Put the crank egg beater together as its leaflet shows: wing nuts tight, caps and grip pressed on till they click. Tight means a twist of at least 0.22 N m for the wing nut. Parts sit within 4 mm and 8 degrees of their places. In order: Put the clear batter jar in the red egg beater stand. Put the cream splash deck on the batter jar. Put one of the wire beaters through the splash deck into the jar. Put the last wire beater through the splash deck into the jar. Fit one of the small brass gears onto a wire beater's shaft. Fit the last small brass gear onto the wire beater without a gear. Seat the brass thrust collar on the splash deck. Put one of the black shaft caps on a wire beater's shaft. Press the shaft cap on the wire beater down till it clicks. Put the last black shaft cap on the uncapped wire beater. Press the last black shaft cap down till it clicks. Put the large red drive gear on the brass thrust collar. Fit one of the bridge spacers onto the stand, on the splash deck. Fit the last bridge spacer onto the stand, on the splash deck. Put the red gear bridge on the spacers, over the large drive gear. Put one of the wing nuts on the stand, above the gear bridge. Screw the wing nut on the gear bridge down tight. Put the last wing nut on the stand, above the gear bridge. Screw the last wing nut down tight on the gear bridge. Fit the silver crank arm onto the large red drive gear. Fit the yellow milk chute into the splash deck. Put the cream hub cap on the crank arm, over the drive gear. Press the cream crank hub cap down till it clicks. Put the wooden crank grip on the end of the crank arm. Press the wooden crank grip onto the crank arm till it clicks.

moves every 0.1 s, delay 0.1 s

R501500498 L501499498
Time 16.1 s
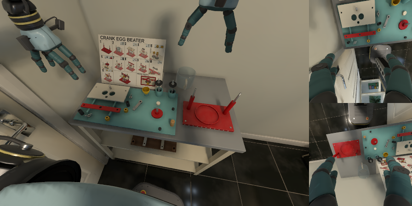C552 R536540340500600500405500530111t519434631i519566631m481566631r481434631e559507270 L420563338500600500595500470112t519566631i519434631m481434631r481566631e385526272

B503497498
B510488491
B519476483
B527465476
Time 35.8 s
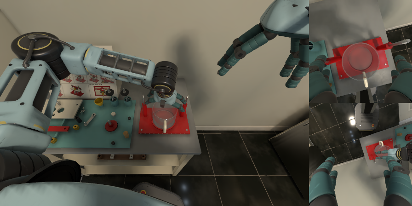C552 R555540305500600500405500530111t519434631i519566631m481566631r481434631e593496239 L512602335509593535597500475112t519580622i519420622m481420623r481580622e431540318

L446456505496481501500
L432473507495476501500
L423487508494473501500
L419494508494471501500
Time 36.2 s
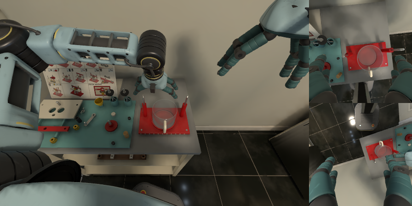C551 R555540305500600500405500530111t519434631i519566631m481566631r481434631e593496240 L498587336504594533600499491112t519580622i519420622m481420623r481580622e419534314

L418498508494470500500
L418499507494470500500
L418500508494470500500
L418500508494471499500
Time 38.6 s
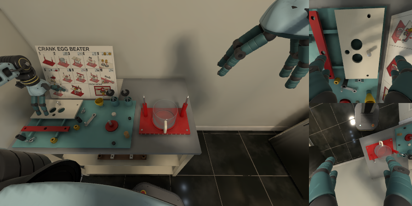C551 R555540305500600500405500530111t519434631i519566631m481566631r481434631e594497240 L366623350501600499503501600112t519580622i519420622m481420622r481580622e382553277

hold
hold
hold
hold
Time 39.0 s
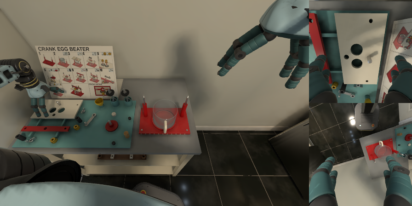C551 R555540305500600500405500530111t519434631i519566631m481566631r481434631e594497240 L363626350500600500500500600112t519580622i519420622m481420622r481580622e382553278

hold
hold
L501499499
L502499499
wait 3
L502506498
L503514498
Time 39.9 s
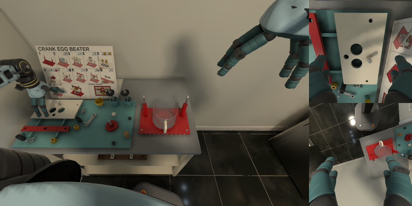C551 R555540305500600500405500530111t519434631i519566631m481566631r481434631e594497240 L364626350500600500500500600112t519580622i519420622m481420622r481580622e382553278

L502523498
L501527499
L501527499
L501523498
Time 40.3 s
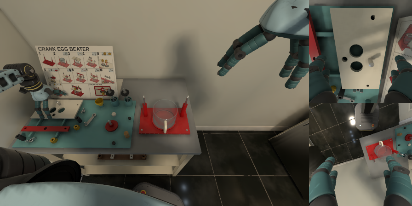C551 R555540305500600500405500530111t519434631i519566631m481566631r481434631e594497240 L364632350500600500501500600112t519580622i519420622m481420622r481580622e383553280

L501515498
hold
hold
hold
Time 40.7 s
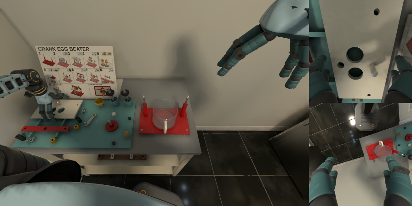C552 R555540305500600500405500530111t519434631i519566631m481566631r481434631e594497240 L364638350500600500501500600112t519580622i519420622m481420622r481580622e384554282

hold
Lt500496503i500504503m500506504r500495504
hold
Lt500496503m500506504r500494504
Lt500496503i500504503m500505503r500493504
